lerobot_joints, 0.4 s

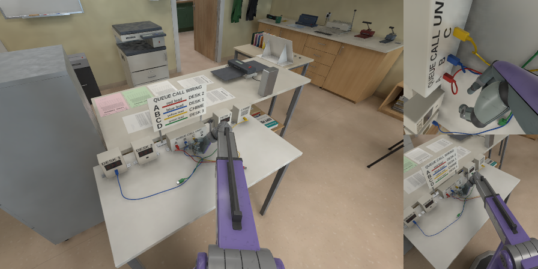R joints 40 78 190 50 -90 63, 657 -260 84, 40 92 -5, 12 -11 -99, 9, tips 16 28 122, 15 67 123, 6 36 87, -9 31 79, -18 32 70. Torso joints 681. Base. Camera 23 119 829, 60 -45 -66, -60 -80 0
{"j1.pos": 40.4, "j2.pos": 78.1, "j3.pos": 190.1, "j4.pos": 49.6, "j5.pos": -90.0, "j6.pos": 63.1, "grip.pos": 9, "thumb_x.pos": 15.5, "thumb_y.pos": 27.8, "thumb_z.pos": 121.9, "index_x.pos": 15.1, "index_y.pos": 67.0, "index_z.pos": 122.8, "middle_x.pos": 6.4, "middle_y.pos": 36.0, "middle_z.pos": 87.3, "ring_x.pos": -8.6, "ring_y.pos": 31.2, "ring_z.pos": 78.5, "little_x.pos": -17.9, "little_y.pos": 32.0, "little_z.pos": 70.1, "t1.pos": 681.1, "forward.pos": 0.0, "left.pos": 0.0, "turn_left.pos": 0.0}

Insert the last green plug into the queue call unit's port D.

{"j1.pos": 40.8, "j2.pos": 78.5, "j3.pos": 162.1, "j4.pos": 48.6, "j5.pos": -88.1, "j6.pos": 45.1, "grip.pos": 9, "thumb_x.pos": 15.7, "thumb_y.pos": 27.4, "thumb_z.pos": 121.7, "index_x.pos": 15.3, "index_y.pos": 67.5, "index_z.pos": 122.6, "middle_x.pos": 6.2, "middle_y.pos": 36.8, "middle_z.pos": 87.6, "ring_x.pos": -8.6, "ring_y.pos": 30.9, "ring_z.pos": 78.1, "little_x.pos": -17.7, "little_y.pos": 32.2, "little_z.pos": 70.8, "t1.pos": 681.1, "forward.pos": 0.0, "left.pos": 0.0, "turn_left.pos": 0.0}
